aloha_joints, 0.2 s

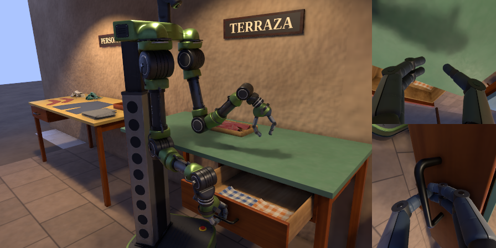R joints 38 -7 101 5 -94 -103, 388 -330 695, 29 65 -70, 29 64 71, 0, tips 0 -10 144, 12 -3 142, -12 -3 143. L joints -19 5 129 -15 -87 -159, 510 99 928, 16 -6 -99, 98 10 15, 34, tips 0 26 146, 12 -25 147, -12 -26 147. Torso joints 557. Base. Camera 616 -1295 1355, -35 90 -26, 94 35 -4
[-0.334, 0.081, 2.252, -0.266, -1.511, -2.779, 0.27, 0.000, 0.026, 0.146, 0.012, -0.025, 0.147, -0.012, -0.026, 0.147, 0.667, -0.129, 1.755, 0.090, -1.648, -1.805, 0.00, 0.000, -0.010, 0.144, 0.012, -0.003, 0.142, -0.012, -0.003, 0.143, 0.557, 0.000, 0.000, 0.000]

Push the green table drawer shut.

[-0.331, 0.079, 2.252, -0.263, -1.508, -2.779, 0.27, 0.000, 0.026, 0.146, 0.012, -0.025, 0.147, -0.012, -0.026, 0.147, 0.545, -0.148, 1.786, 0.082, -1.644, -1.685, 0.00, 0.000, 0.008, 0.136, 0.012, -0.005, 0.140, -0.012, -0.008, 0.139, 0.558, 0.000, 0.000, 0.000]
